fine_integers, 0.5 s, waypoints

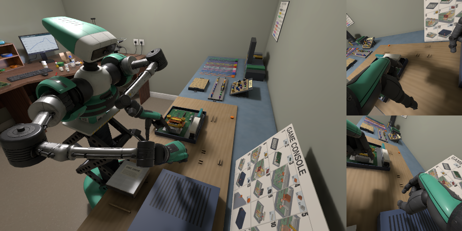R 577 -207 128, -6 29 -96, 55 81 21, 11, tips 15 28 124, 15 64 125, 6 44 74, -10 40 66, -21 39 60. L 455 -84 126, 28 -9 -96, -72 -68 -14, 71, tips 15 12 123, 15 -104 124, 6 -44 74, -10 -40 66, -22 -39 59. Base. Camera 736 -648 644, -29 78 -55, 94 34 -1
57689,-20711,12776,-8395,-28559,-3979,1077,1486,2828,12416,1504,6448,12508,647,4362,7429,-1008,4011,6594,-2150,3919,5966,45458,-8429,12591,-28182,12420,-4603,7094,1549,1208,12301,1522,-10417,12423,608,-4355,7433,-967,-4017,6580,-2153,-3911,5946,0,0,0

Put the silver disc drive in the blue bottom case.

57649,-20783,12808,-8396,-28566,-3998,1107,1517,2865,12497,1472,6499,12513,567,4349,7457,-1022,3988,6652,-2104,3982,5943,45374,-8461,12631,-28169,12410,-4613,7065,1505,1175,12344,1508,-10536,12389,607,-4353,7421,-971,-4030,6584,-2134,-3869,5959,-5919,-8484,-11
